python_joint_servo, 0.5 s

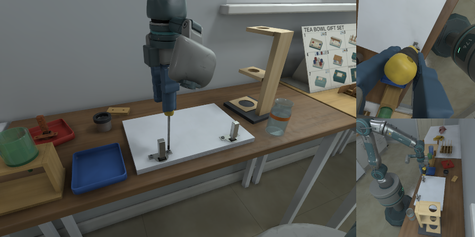R joints -4 7 119 0 54 -85, 445 26 163, 0 0 -100, -100 3 0, 30. Torso joints 55. Base. Camera 88 210 378, 73 -43 -53, -50 -86 1
arm.servo_j([-0.063, 0.116, 2.081, 0.000, 0.941, -1.479])
arm.gripper.move(0.030)
torso.move(0.055)
base.move(0.000, 0.000, 0.000)

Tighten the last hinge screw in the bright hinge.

arm.servo_j([-0.068, 0.131, 2.084, -0.004, 0.925, -1.999])
arm.gripper.move(0.020)
